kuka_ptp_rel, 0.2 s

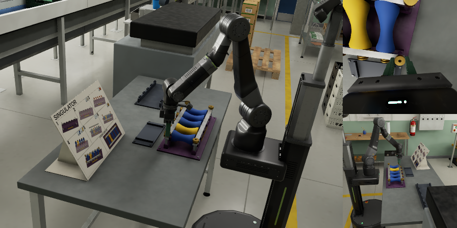R joints -32 31 104 0 45 -162, 432 154 94, 0 0 -100, -24 97 0, 28. Torso joints 484. Base. Camera 86 1586 916, 21 -87 -44, -96 -27 9

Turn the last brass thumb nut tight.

PTP_REL {A1 0.01, A2 0.02, A3 -0.04, A4 0.01, A5 0.05, A6 23.07}
GRIP(0.4)
